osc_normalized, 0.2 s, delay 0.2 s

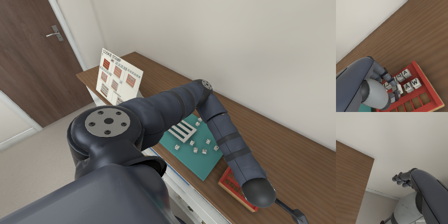R 486 -199 471, 0 0 -100, 100 0 0, 96, tips 15 -12 123, 21 106 124, 4 106 125, -13 107 122, -28 104 102. L 444 50 72, 4 1 -100, -96 -28 -4, 3, tips 15 -34 124, 16 -58 126, 7 -45 63, -10 -43 56, -22 -42 51. Base. Head 59 47. Camera 92 68 651, 35 58 -73, 85 -52 0

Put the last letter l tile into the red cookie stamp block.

[0.000, 0.000, 0.000, 0.000, 0.000, 0.000, -1.00, 0.000, 0.000, 0.000, 0.000, 0.000, 0.000, 0.000, 0.000, 0.000, 0.000, 0.000, 0.000, 0.000, 0.000, 0.000, 0.000, -0.002, -0.042, 0.001, 0.001, 0.035, 1.00, 0.000, 0.000, 0.000, 0.000, 0.000, 0.000, 0.000, 0.000, 0.000, 0.000, 0.000, 0.000, 0.000, 0.000, 0.000, 0.000, 0.000, 0.000, 0.000, 0.000]
